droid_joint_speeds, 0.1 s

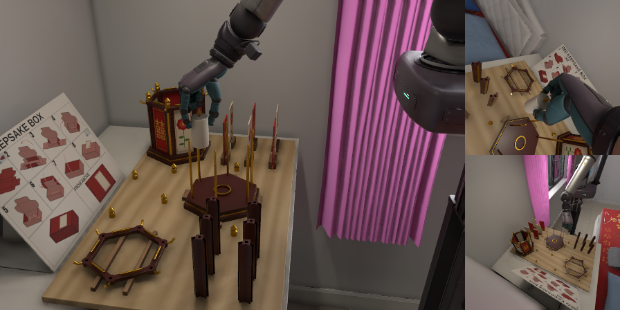R joints -25 47 -35 108 -74 -38 66, 572 54 306, 2 2 -100, 89 46 2, 20, tips 15 22 124, 15 70 126, 6 45 63, -10 42 57, -21 39 53. Torso joints 968. Base. Camera 382 906 696, 12 -87 -48, -99 -13 0

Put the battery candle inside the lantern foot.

[-0.06, 0.12, -0.32, 0.28, 0.93, 0.43, 0.23, 0.95, 0.000, 0.000, 0.000, 0.000, 0.000, 0.000, 0.000, 0.000, 0.000, 0.000, 0.000, 0.000, 0.000, 0.000, 0.000, 0.001, 0.000, 0.000, 0.00]
